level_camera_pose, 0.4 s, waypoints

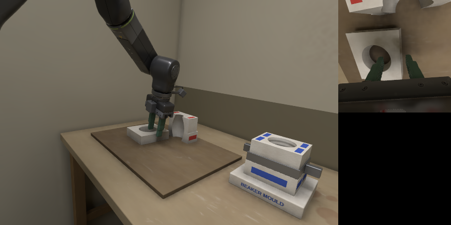R -37 232 668, -12 98 15, 61 19 -77, 46. Base. Camera 289, 2 24 97, 100 -7 0
R491558417488598515561519423046 B500500500

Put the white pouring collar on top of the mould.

R491563417488598515561519423046
